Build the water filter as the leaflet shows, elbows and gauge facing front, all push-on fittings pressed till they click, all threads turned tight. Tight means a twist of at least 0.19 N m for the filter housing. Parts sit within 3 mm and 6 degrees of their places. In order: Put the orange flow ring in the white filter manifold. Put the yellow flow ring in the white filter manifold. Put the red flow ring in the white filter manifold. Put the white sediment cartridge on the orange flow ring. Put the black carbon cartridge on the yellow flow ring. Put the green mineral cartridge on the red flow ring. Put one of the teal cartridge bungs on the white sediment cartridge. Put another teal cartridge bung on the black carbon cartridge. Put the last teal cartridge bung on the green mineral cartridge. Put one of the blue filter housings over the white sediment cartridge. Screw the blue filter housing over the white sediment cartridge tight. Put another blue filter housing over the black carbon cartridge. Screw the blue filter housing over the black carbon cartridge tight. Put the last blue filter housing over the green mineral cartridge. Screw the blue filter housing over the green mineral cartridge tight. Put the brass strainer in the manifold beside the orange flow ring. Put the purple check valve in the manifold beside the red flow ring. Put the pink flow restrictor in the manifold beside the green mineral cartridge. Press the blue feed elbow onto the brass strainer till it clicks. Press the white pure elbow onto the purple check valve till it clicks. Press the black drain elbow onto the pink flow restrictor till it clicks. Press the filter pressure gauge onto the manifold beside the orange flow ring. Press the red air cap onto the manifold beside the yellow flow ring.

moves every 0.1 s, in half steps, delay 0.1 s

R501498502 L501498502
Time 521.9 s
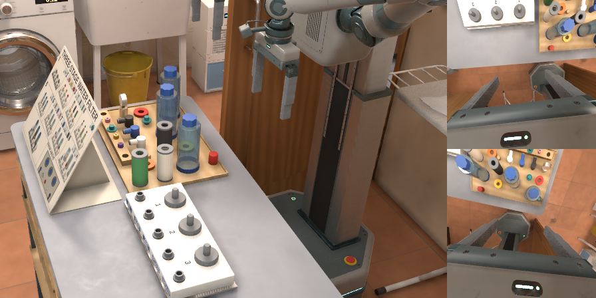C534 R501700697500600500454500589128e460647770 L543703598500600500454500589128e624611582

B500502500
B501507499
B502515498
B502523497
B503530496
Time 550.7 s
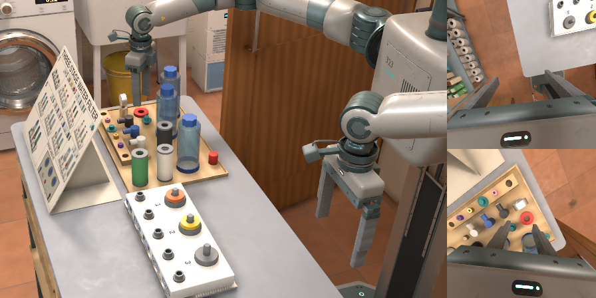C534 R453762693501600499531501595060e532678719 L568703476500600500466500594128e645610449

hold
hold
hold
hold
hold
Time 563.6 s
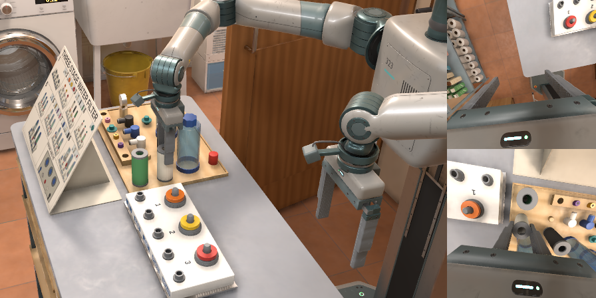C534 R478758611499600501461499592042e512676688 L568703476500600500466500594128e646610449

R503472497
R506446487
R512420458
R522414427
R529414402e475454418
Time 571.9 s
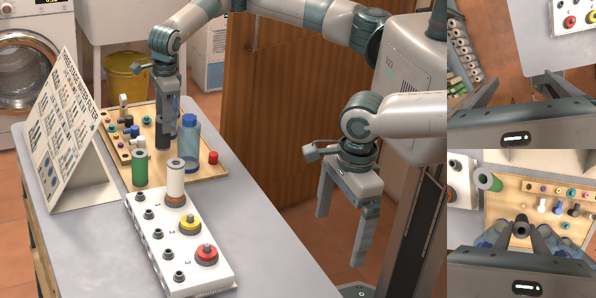C534 R474746635500600499461501592044e521671706 L568703476500600500466500594128e645610449

R480392399e453444408
R482398393e454452402
R486406386e457458395
R492422379500500500500e461462387
R500434371e465464380
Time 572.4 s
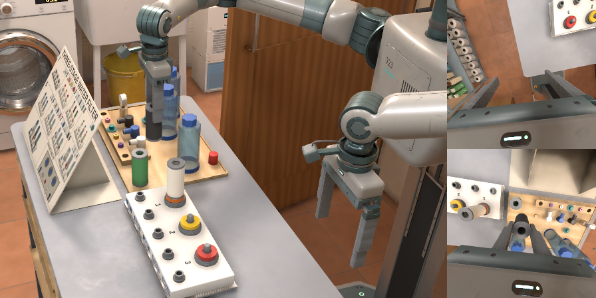C534 R469726613500600500461500592044e514662690 L568703476500600500466500594128e645610449

R512440368e471466380
R525442366e477468380
R541450368e485470388
R554460372
R570476376
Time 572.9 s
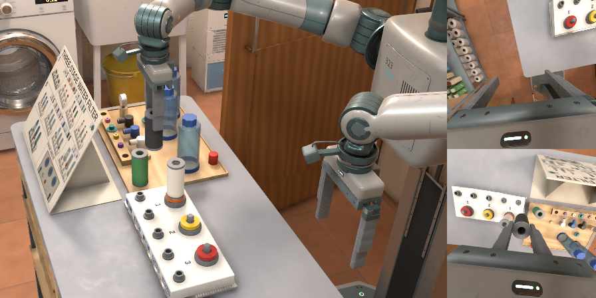C534 R475713581500600500461500592044e507653660 L568703475500600500466500594128e646610449

R579492381
R582524392
R580554406
R571584422
R563600437
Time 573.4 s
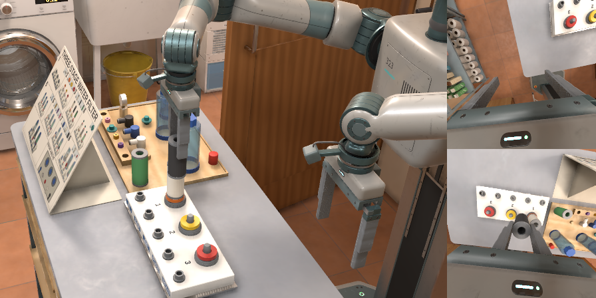C534 R490718559500600500461500592044e507654644 L568703475500600500466500594128e646610449

R545598457e497550458
R530584473
R516552488
hold
hold
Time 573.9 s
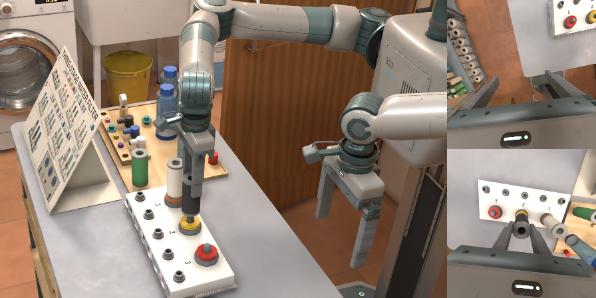C534 R498736550500600500461500592044e506664635 L568703475500600500466500594128e646610449

hold
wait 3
R500498506
hold
hold
hold
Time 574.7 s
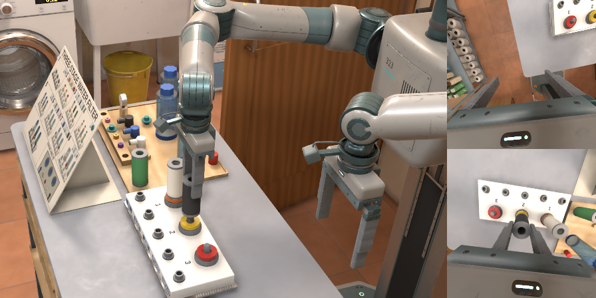C534 R498736551500600500461500592044e506664636 L568703475500600500466500594128e646610449

hold
R501504502
R501512502
R501520502
R501524502
R501526502
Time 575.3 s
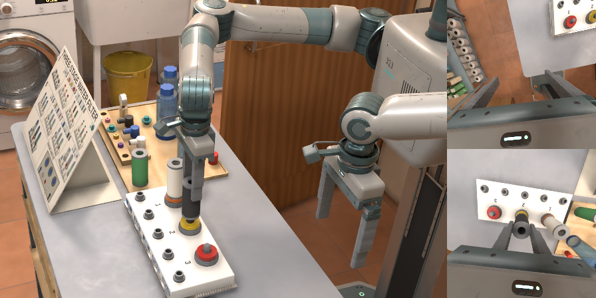C534 R498739551500600500461500592044e506665636 L568703475500600500466500594128e646610449

R501528502
R503520503
hold
hold
hold
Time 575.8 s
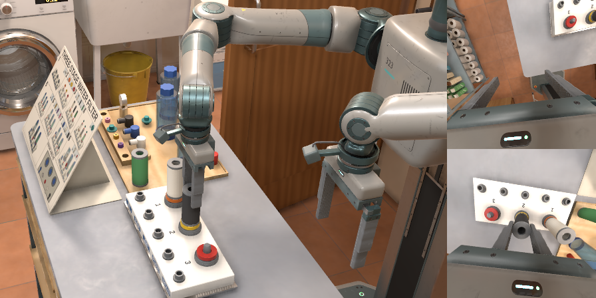C534 R498744551500600500461500592044e506668636 L568703475500600500466500594128e646610449

R501498502502500501510
hold
R501498502
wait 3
R501466502
R501432502
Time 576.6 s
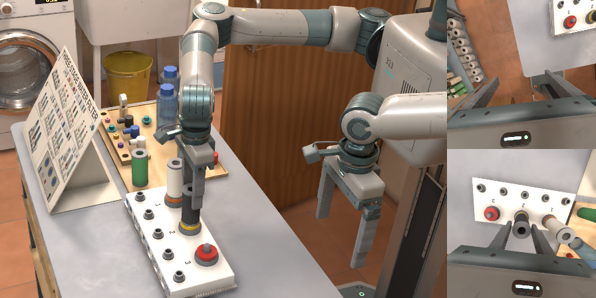C534 R498744551500600501461499592054e506667635 L568703475500600500466500594128e646610449

R498390508
R490374522
R464396556
R438438595500500500503
R420476623e497494599
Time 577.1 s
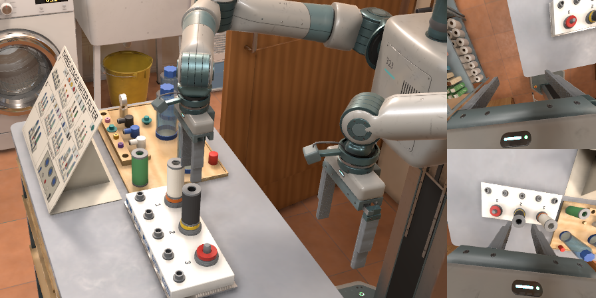C534 R494722556499600500461499592054e506656643 L569703475500600500466500594128e646610449

R411494635e500502604
R411500635e504508599
R414506632500500500500e506514591
R417524628e507524581
R421548621e508536575
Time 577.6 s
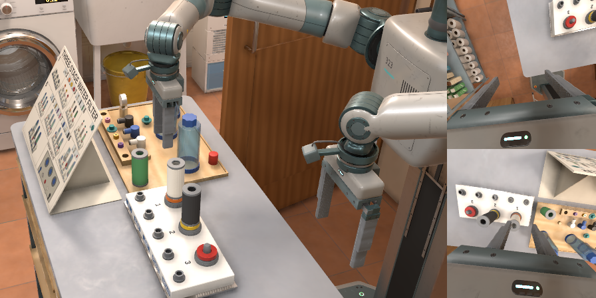C534 R475721585500600500461500592057e507658666 L568703476500600500466500594128e646610449

R428578609e506548560
R442598590e505552543
R463602558
R484592529
R495558509
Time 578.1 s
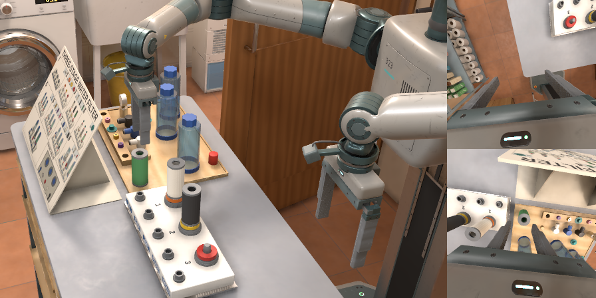C534 R461740604501600500461500592057e508669675 L568703476500600500466500594128e646611449

hold
R502504501
hold
hold
hold
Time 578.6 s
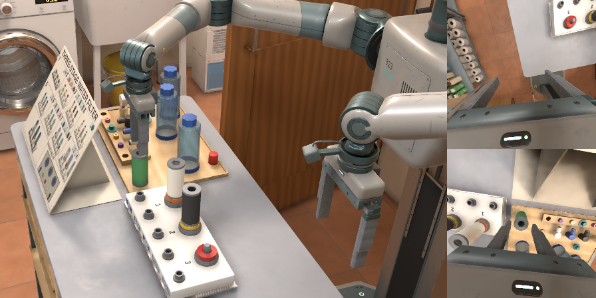C534 R461745605500600500461500592057e508670676 L568703476500600500466500594128e646611449

hold
R502498499
hold
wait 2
R502516501
R502534501
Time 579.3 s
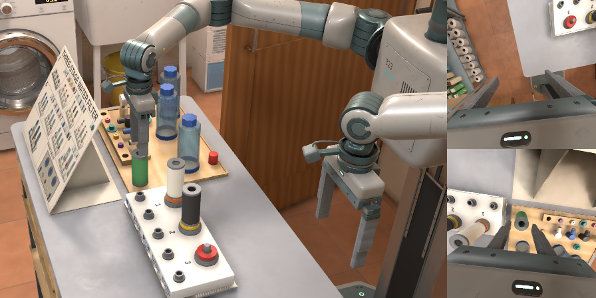C534 R461745605500600500461500592057e508671675 L568703476500600500466500594128e646611449

R503552503
R503556503
R503548503
R502536501
R502518501
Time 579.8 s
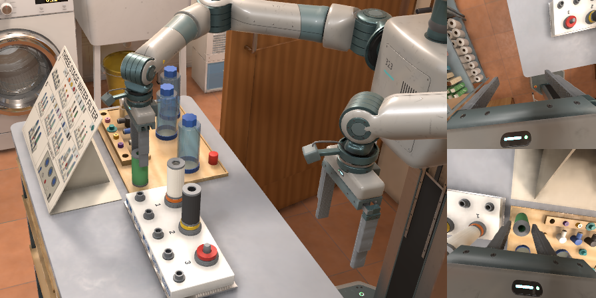C534 R461755605500600500461500592057e508676675 L568703476500600500466500594128e646611449

hold
hold
R501500502500500500479
hold
hold
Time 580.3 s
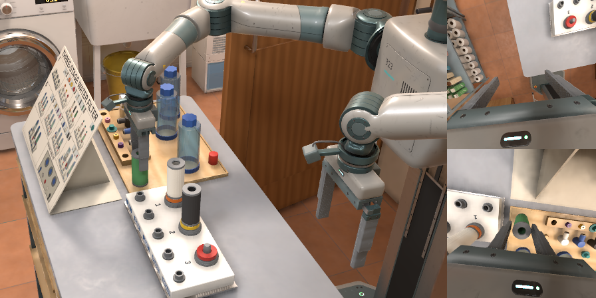C534 R461758605500600500461500592044e508677675 L568703476500600500466500594128e646611449

hold
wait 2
R503472490
R503446474
R505420437
R508414405
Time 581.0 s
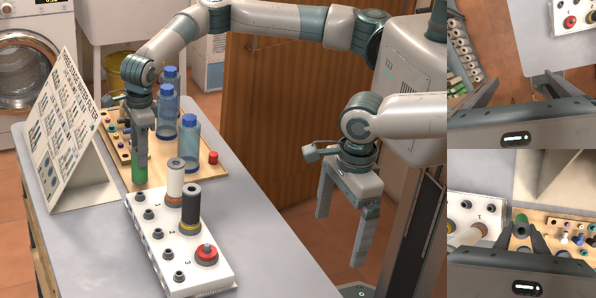C534 R461751600500600500461500592044e507674671 L568703476500600500466500594128e646611449

R511420378
R517432366
R526450362e493474374
R535460358e500476371
R551468363
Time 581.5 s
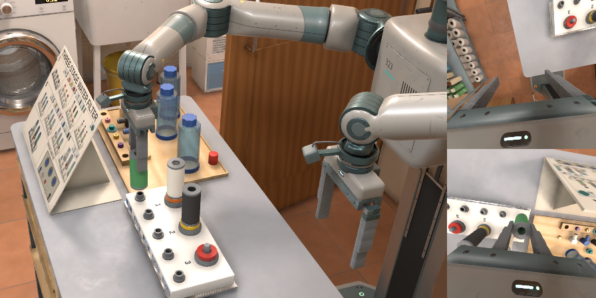C534 R465737571500600501461500592044e505666646 L568703475500600500466500594128e646610449

R564474368
R580474377
R592474384
R606476394
R614482405
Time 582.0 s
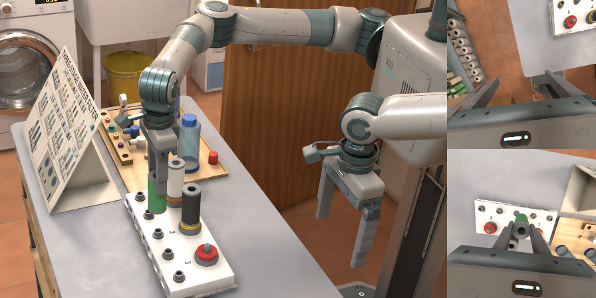C534 R482732543500600501461499592044e508663625 L568703475500600500466500594128e646610449

R622494413
R621506423
R604522440
R581532456
R548526478
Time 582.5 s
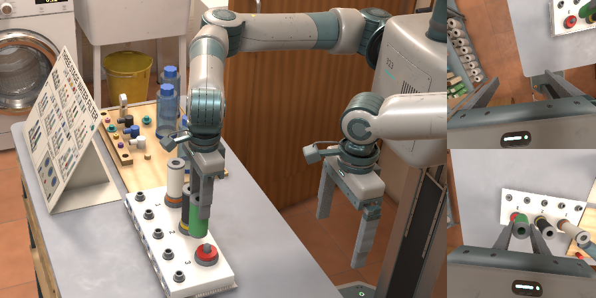C534 R506735526500600501461499592044e512664611 L569703475500600500466500594128e646610449

R521512493
hold
R501498502
hold
R501498502
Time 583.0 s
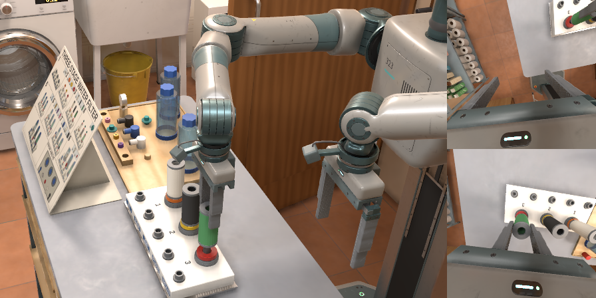C534 R508737525500600500461500592044e512665610 L568703476500600500466500594128e645610449

R501504502
R501512504498500499500
R501520504
R501524504
R501526502
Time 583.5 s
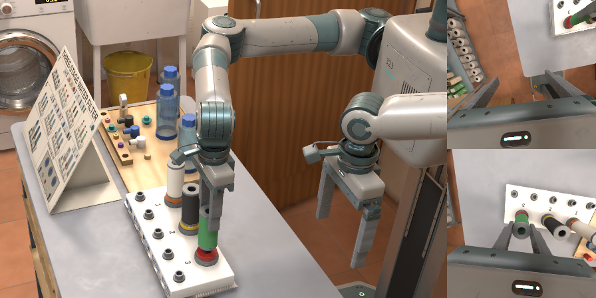C534 R508740525500600500461501592044e512667611 L568703475500600500466500594128e646610449

R501526502
R502518501
hold
R501500502
hold
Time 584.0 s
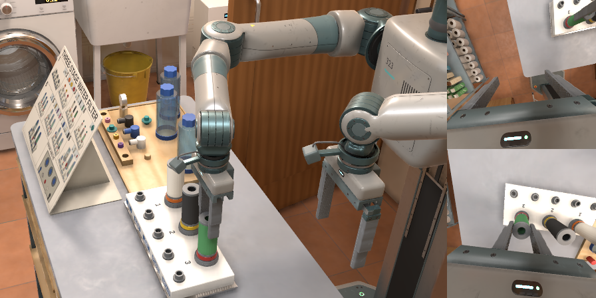C534 R508744525500600500461500592044e512670610 L568703475500600500466500594128e646610449

hold
R501500502500500500510
hold
hold
hold
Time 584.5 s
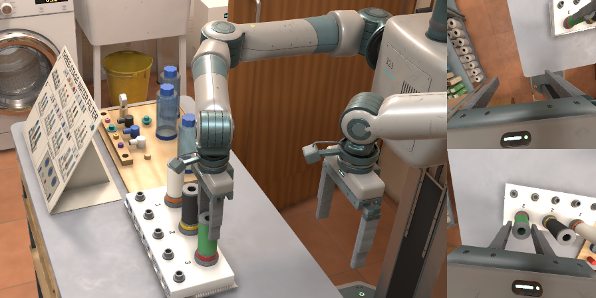C534 R508744525500600500461500592054e512670610 L568703475500600500466500594128e645610449

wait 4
R501496504
hold
hold
hold
R503468505
R501436504
R500394508
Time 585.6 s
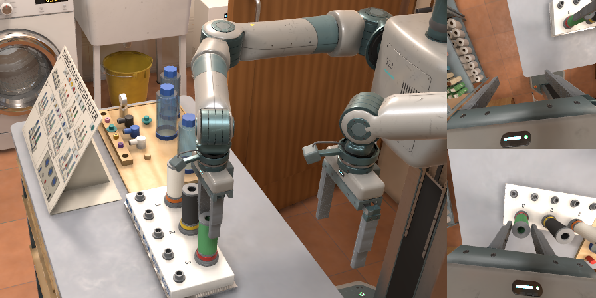C534 R508739525500600499461501592054e512667611 L568703475500600500466500594128e646610449

R495376519500502500500
R474396555500508500500e492438543
R451436594500514500500
R432472624500518500500
R427490635501518498473
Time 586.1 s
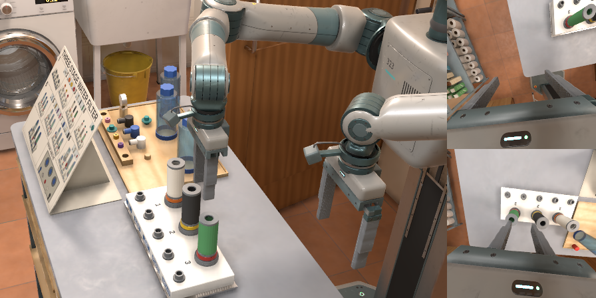C534 R503721536500600499466500594054e510656619 L569703475500600500466500594128e645610449

R427498637501520498500
R429500636501520498500
R431500637502520501500
R431498638502520501500e500502614
R429500638502520501500e505502609
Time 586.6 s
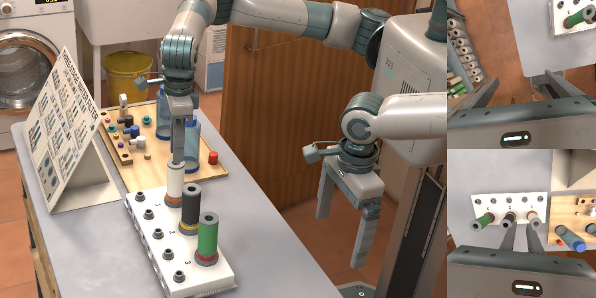C534 R486721565500600499480501598027e506657646 L568703475500600500466500594128e646610449

R426502639500520500500
R427514635500518500500
R430526634500518500500
R431538630502518501500
R433544631502516501500
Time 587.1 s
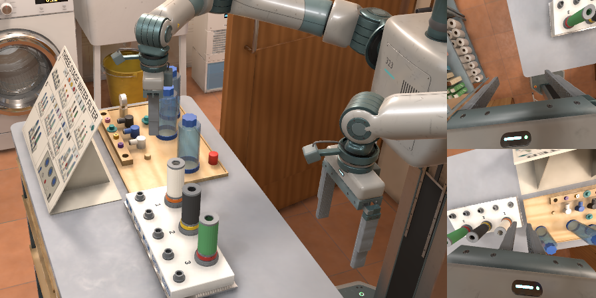C534 R468725598500600499496501600027e509661674 L568703476500600500466500594128e646610449

R431546630502512501500
R433548631e518524561
R433548629
R431548628
R431548628
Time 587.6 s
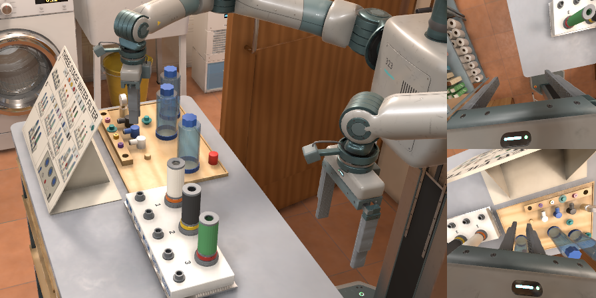C534 R453736627501600499502501600027e513667688 L568703476500600500466500594128e646610449

R431548628
R433548629
R434550625
R439562614
R450578596
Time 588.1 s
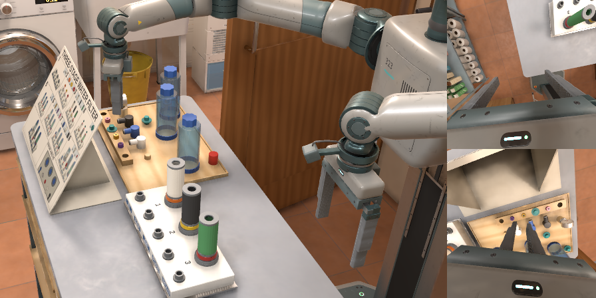C534 R438748655501600499502501600027e514674692 L568703476500600500466500594128e646610449

R468586562
R486582529
R496556505
hold
hold
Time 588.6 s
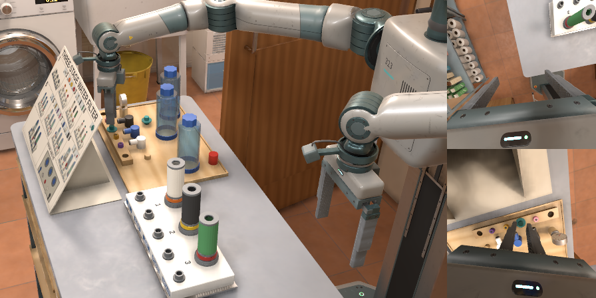C534 R433763663501600500502500600027e513681690 L568703476500600500466500594128e646610449

hold
hold
hold
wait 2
R503496497
hold
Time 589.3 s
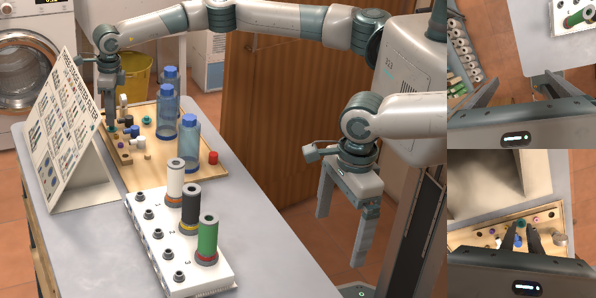C534 R433763662500600500502500600027e513681690 L568703476500600500466500594128e646610449

hold
hold
R504514501
R504528501
R504534501
R502526501
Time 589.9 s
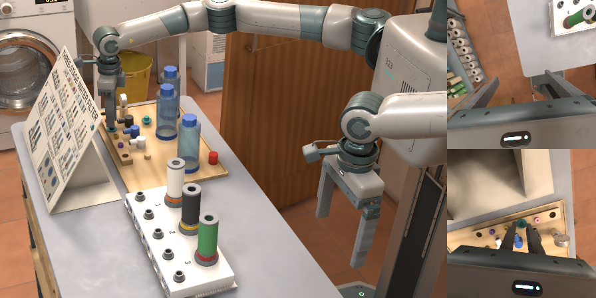C534 R434766662501600500502500600027e513683689 L568703476500600500466500594128e646610449

R504514501
hold
hold
R502498501499500502473
hold
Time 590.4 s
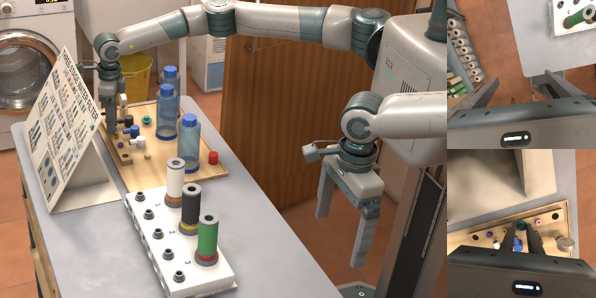C534 R434769662500600500502500600027e513684689 L568703476500600500466500594128e646610449

hold
hold
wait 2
R508468492
R516440480e500462508
R536422446e504450516
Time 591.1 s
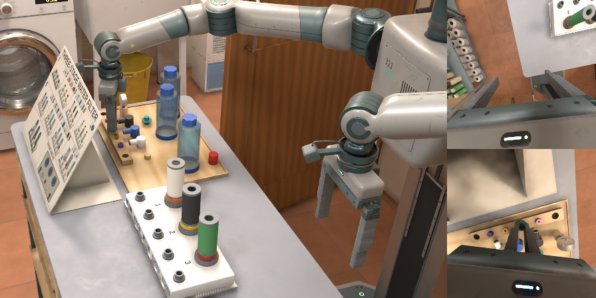C534 R434765661499600500502500600014e514682691 L568703476500600500466500594128e646610449

R558422410e501458511
R575432388501498498500e499466502
R580438377501496498500
R581440373
R581442373499496498500
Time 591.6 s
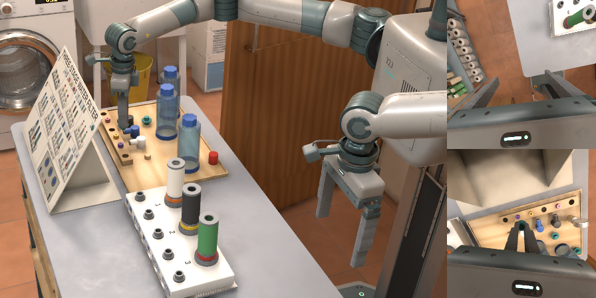C534 R449750638499600500500500600014e514673693 L568703476500600500466500594128e645610449

R581442373
R581442373499496498500
R581444371
R583444374e479470434
R581442373498498499500e478466423
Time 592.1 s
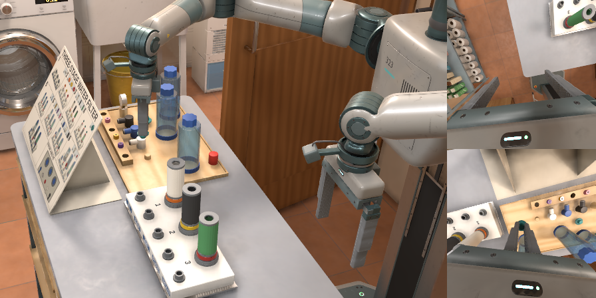C534 R466738610500600500498500600014e510667683 L568703476500600500466500594128e645610449

R580442375500496500500e481464420
R580446375e481466410
R580454377500496500500
R569476393
R556496416498498499500
